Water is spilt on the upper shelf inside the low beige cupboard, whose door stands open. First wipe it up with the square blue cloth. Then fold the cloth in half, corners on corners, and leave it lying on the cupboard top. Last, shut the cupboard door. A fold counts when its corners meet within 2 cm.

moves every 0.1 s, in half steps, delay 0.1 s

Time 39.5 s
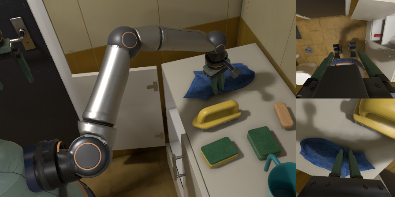C548 R541707438512599508416514448014e472624409 L385655411500600500598500521080e324608376

R504500500
hold
R502502501
R502502501
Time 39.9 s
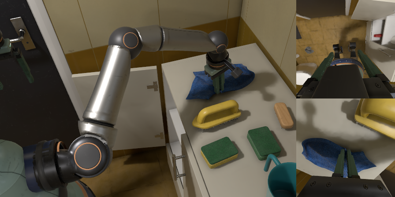C548 R542707438511599508416514448008e472625409 L385655411500600500598500521080e324608376

hold
R503502499
hold
hold
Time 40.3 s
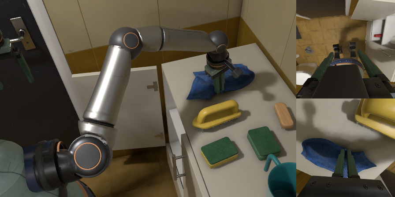C548 R542708438511599508416514448008e473625409 L385655411500600500598500521080e324608376

R493498502
R483496500
R470494501
R460496503
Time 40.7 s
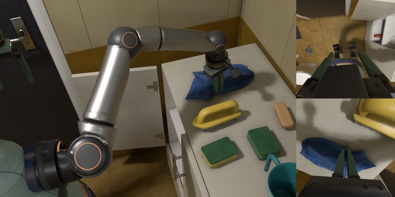C548 R541707438511599508416514448008e471624409 L385655411500600500598500521080e324608376

R454498503e461480500
R454500503e462480498
R461502502
R471502502
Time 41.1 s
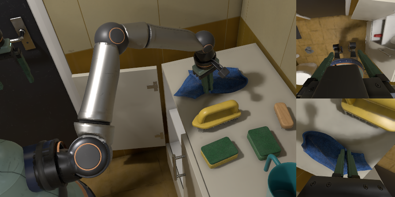C548 R531707439512599508416514448008e463620409 L385655411500600500598501521080e324607376

hold
hold
hold
hold
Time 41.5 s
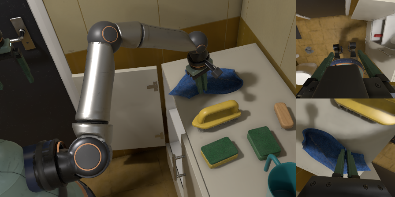C548 R528707439512599508416514448008e460619410 L385655411500600500598500521080e324607376

hold
R498500499500500500504
R498498499500500500510
R498498499
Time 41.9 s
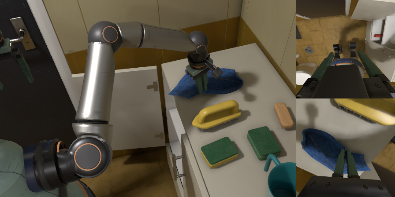C548 R527707439512599508416514448011e460619410 L385655411500600500598500521080e324607376

R498498499500500500508
R498498499
R498496499
hold
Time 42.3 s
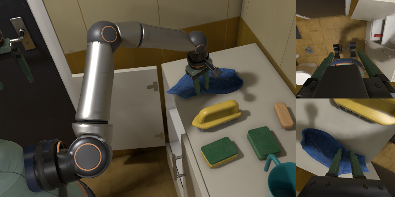C548 R527706438511599508416514448026e459619409 L385655411500600500598500521080e324607376

hold
hold
R500502500500500500493
R503502499500500500490
